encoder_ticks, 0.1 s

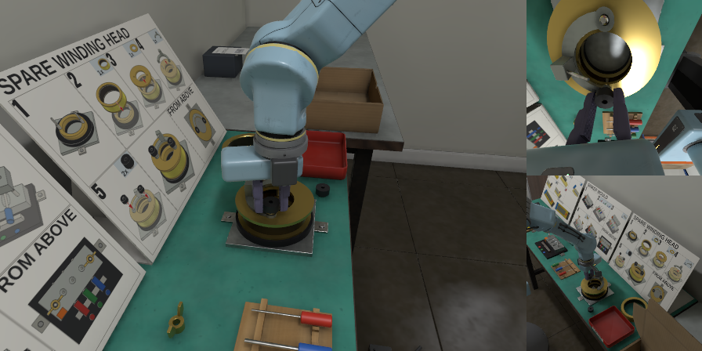R joints 72 41 47 117 -59 49 -113, 412 -275 855, 0 0 -100, -97 -25 0, 24. Torso joints 472. Camera 370 122 1171, 13 -82 -56, -99 -16 -1
2866,2517,2578,3382,1378,2603,760,24,472

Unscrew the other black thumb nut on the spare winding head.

2871,2513,2579,3386,1380,2601,758,34,472
